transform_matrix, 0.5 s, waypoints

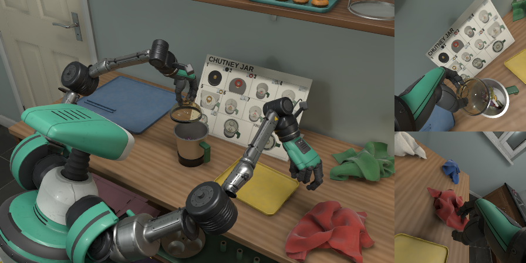R 642 -429 150, 0 0 -100, 4 -100 0, 39, tips 15 20 124, 24 74 125, 7 74 126, -10 40 66, -22 39 59. L 590 26 226, -4 1 -100, -98 -18 3, 32, tips 15 -23 124, 24 -70 125, 6 -70 125, -10 -43 56, -22 -42 51. Base. Camera -91 -828 878, 53 62 -58, 76 -65 0
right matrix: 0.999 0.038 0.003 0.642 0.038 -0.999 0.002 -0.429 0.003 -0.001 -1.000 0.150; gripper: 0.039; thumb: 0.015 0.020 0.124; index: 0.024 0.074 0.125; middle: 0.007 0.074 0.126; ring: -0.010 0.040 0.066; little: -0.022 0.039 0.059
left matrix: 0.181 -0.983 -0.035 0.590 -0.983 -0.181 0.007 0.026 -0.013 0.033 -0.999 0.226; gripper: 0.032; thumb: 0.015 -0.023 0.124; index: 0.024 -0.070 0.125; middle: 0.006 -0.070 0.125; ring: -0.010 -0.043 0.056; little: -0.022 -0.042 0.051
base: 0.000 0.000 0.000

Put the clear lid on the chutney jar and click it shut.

right matrix: 0.999 0.038 0.003 0.642 0.038 -0.999 0.002 -0.429 0.003 -0.002 -1.000 0.150; middle: 0.007 0.073 0.126
left matrix: 0.294 -0.955 -0.037 0.583 -0.956 -0.295 0.008 -0.013 -0.018 0.033 -0.999 0.210; gripper: 0.016; thumb: 0.017 -0.046 0.118; index: 0.022 -0.058 0.122; middle: 0.006 -0.060 0.122; ring: -0.010 -0.044 0.056; little: -0.021 -0.042 0.051
